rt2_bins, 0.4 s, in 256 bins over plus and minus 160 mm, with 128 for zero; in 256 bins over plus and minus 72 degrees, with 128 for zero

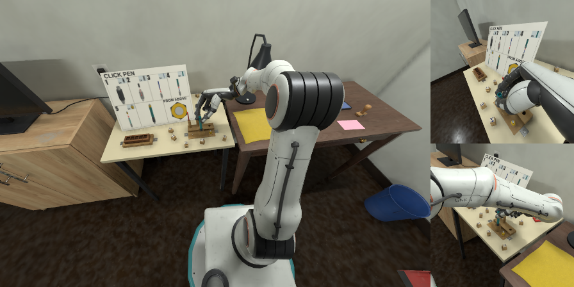R 563 182 121, -49 52 -70, 73 69 0, 6, tips 21 53 176, 34 79 178, 9 81 178, -14 58 92, -30 56 82. Base. Camera 17 151 605, 62 -4 -78, -7 -100 0

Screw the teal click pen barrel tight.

0 126 128 128 128 128 104 255 129 132 126 128 125 127 128 125 127 128 128 124 128 129 126 128 128 128
